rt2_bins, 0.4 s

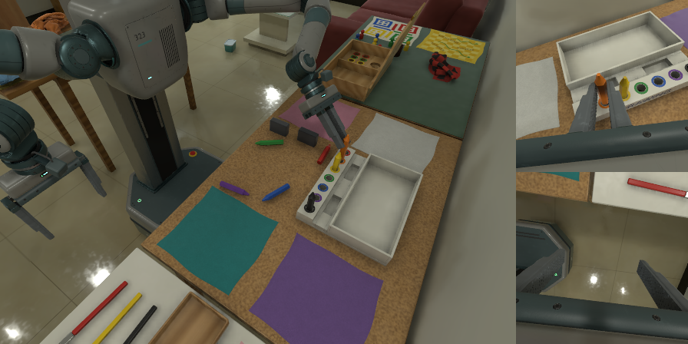R 330 -504 140, 0 0 -100, 0 -100 0, 128. L 752 101 108, 74 -19 -64, -25 -97 0, 18. Base. Camera 891 -577 711, -36 55 -76, 83 55 0

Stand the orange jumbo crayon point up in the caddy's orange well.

0 128 128 128 128 128 128 0 128 128 113 128 128 128 234 128 128 128
